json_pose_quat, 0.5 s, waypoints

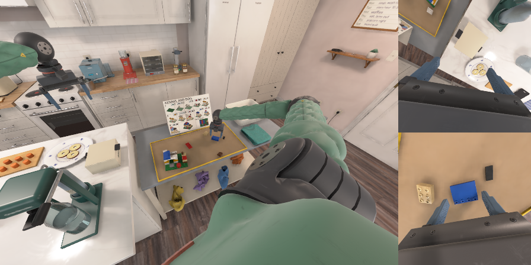R 595 -729 54, 0 1 -100, -90 -44 0, 77. L 899 -36 533, 0 0 -100, 0 100 0, 110. Camera 123 -65 846, 52 -51 -69, -70 -71 0
{"right": {"position": [0.595, -0.729, 0.054], "rotation": [0.003, -0.848, 0.530, 0.001], "gripper": 0.077}, "left": {"position": [0.899, -0.036, 0.533], "rotation": [0.001, 0.000, -1.000, -0.001], "gripper": 0.110}}

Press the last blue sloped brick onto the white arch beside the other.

{"right": {"position": [0.595, -0.729, 0.024], "rotation": [0.001, -0.844, 0.537, -0.002]}, "left": {"position": [0.899, -0.037, 0.533]}}
